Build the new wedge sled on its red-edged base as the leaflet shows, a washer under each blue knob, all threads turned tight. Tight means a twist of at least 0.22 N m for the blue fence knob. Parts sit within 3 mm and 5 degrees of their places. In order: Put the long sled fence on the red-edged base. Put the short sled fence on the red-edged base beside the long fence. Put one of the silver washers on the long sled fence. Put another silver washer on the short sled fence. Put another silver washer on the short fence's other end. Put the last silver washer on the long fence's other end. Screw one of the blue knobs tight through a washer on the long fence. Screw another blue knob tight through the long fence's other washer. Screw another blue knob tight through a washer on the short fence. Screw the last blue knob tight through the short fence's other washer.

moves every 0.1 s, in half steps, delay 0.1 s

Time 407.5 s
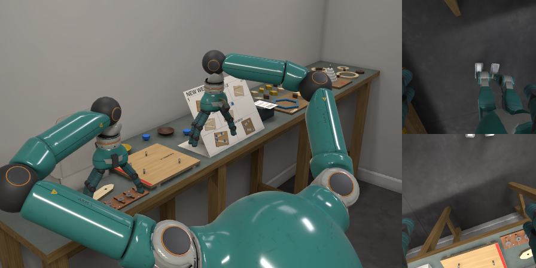C523 R509640574500600500413500450126t500425646i512574647m488574647e580597562 L441652505500600501586500551126t500575645i512426647m488426647e409608439

hold
B501499500
B504496501
B507493502
B511489503
B515486503
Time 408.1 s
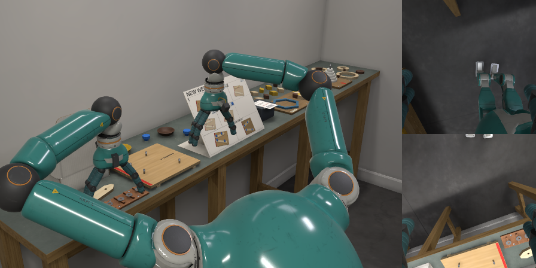C523 R509640576500600501414500450126t500425646i512574647m488574647e580597564 L442651506500600501586500551126t500575645i512426647m488426647e410608440

B519482504
B522479505
B525476506
B528474507
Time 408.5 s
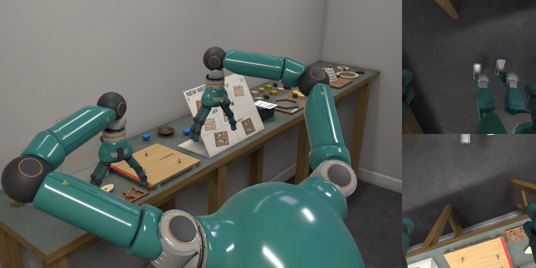C523 R510640586500600501414500449126t500425646i512574647m488574647e581597575 L443652515500600501585500552126t500575645i512426647m488426647e412608449

B531471508
B533469508
B535467508
B537465509
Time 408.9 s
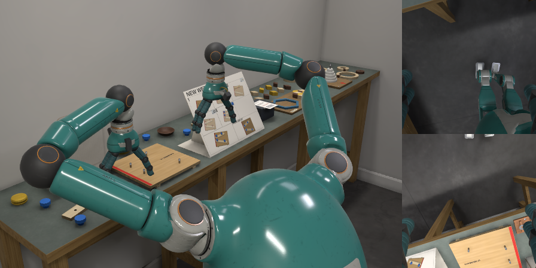C523 R511640603500600501415500447126t500425646i512574647m488574647e583597593 L446652531500600501584500554126t500575645i512426647m488426647e416608464

B539463510
B540462510
B540462509
B540462509
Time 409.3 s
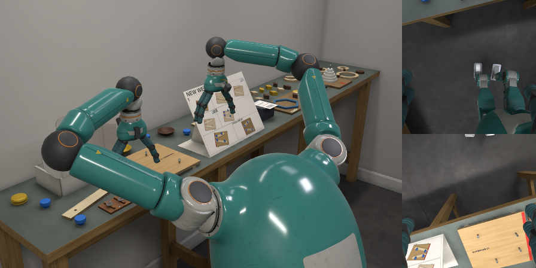C523 R512640625500600501417500444126t500425646i512574647m488574647e584597617 L449652551500600501582500557126t500575645i512426647m488426647e421608483

B540462510
B540462510
B540462510
B539463509
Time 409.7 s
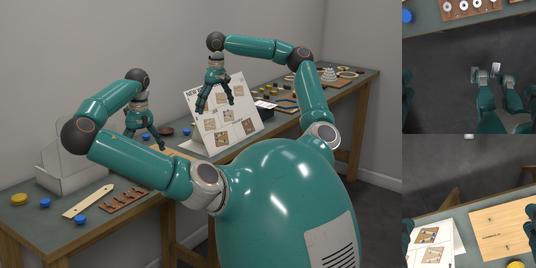C523 R512640648500600500419500442126t500425646i512574647m488574647e584597642 L452652572500600501581500559126t500575645i512426647m488426647e426608503

B538465509
B536466509
B534468508
B532470507
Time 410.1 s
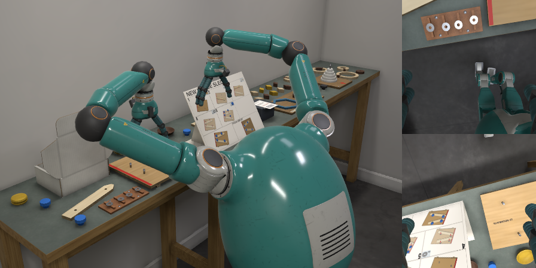C523 R511640669500600500420500440126t500425646i512574647m488574647e584597665 L453652592500600501579500561126t500575645i512426647m488426647e429608522

B529472507
B526475507
B523478506
B520481505
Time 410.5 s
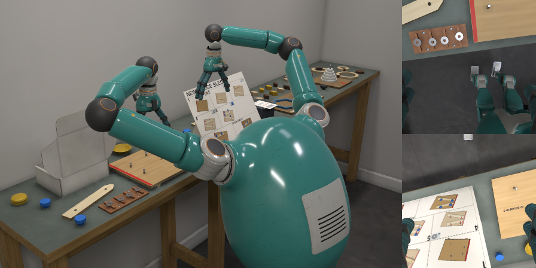C523 R511640686500600500422500438126t500425646i512574647m488574647e583597684 L454652607500600501578500563126t500575645i512426647m488426647e432608537

B517484504
B513487503
B509491502
B506495501
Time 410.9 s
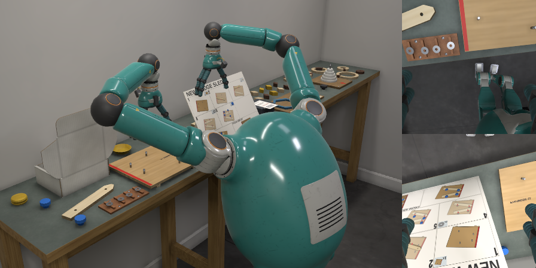C523 R510641696500600500422500437126t500425646i512574647m488574647e583597694 L455652617500600501577500564126t500575645i512426647m488426647e433608546

hold
hold
hold
hold
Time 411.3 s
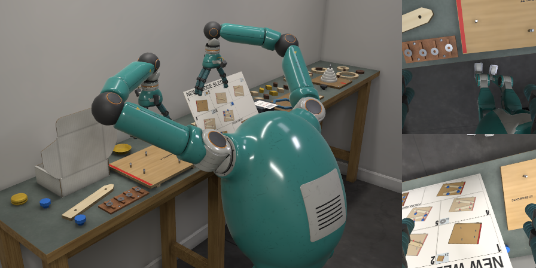C523 R510640697500600500422500437126t500425646i512574647m488574647e583597696 L454652618500600501577500564126t500575645i512426647m488426647e433608548

hold
hold
hold
hold
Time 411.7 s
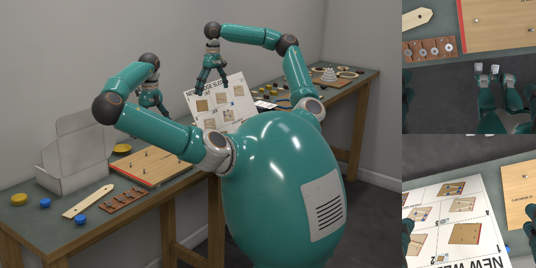C523 R510640697500600500422500437126t500425646i512574647m488574647e583597696 L455652618500600501577500564126t500575645i512426647m488426647e433608548

R512504502t500505500i500495500m500495500 L491508497500490500500t500495500i500505500m500505500
R528512506t500512500i500488500m500488500 L479516493498476499500t500488500i500512500m500512500
R554524509t500511500i500489500m500489500 L466524488498464499500t500488500i500512500m500512500
R577532511t500510499i500490499m500490499 L457530484500454500500t500490500i500511500m500511500
